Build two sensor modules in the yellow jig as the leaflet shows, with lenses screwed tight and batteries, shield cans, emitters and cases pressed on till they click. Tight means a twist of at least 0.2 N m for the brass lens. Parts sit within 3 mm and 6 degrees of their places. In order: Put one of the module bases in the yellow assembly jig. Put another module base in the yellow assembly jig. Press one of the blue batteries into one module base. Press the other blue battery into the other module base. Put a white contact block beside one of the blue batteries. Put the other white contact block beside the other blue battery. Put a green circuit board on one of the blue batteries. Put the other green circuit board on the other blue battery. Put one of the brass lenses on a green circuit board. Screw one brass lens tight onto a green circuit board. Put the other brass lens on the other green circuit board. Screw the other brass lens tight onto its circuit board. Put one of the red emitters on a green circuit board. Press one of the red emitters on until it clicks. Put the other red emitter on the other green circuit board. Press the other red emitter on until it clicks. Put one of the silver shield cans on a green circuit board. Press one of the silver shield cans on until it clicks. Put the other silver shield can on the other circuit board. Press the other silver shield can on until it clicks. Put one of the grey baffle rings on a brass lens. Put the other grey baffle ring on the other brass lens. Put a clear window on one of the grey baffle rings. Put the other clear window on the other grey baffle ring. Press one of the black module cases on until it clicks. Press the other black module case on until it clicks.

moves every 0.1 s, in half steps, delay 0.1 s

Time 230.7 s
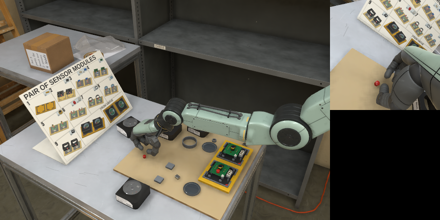C535 R473696467498600502421497562006t522538629i524575631m508552590r487548579e578628414

hold
hold
R494504493
R490508486
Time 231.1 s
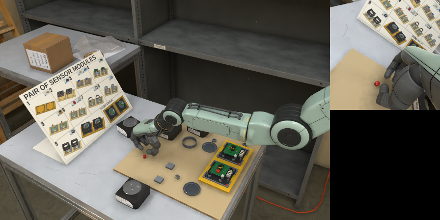C535 R473697467498600502421497562006t522538629i524575631m508552590r487548579e578628414

R493512489
R499516496
R500516500
R500514502
